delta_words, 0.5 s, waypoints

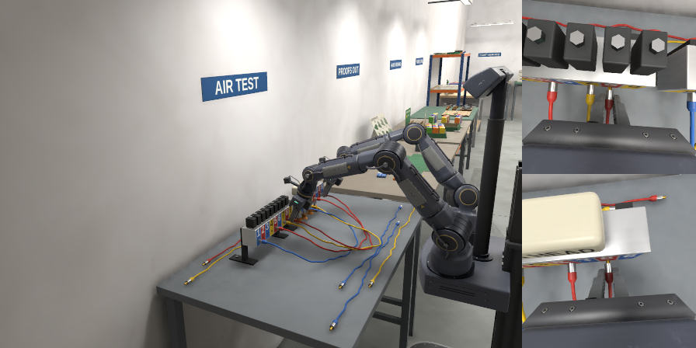R 286 639 1859, -36 91 22, 52 0 86, 13. L 108 638 1559, -36 91 21, 51 0 86, 13. Base. Camera 746, -1 27 96, 100 4 0

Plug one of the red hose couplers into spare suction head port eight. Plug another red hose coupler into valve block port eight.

R left 10 down 1 away 7 tipnear 10 tipleft 7 close 13 L left 11 down 1 away 5 tipaway 10 tipright 5 close 13 B500500500
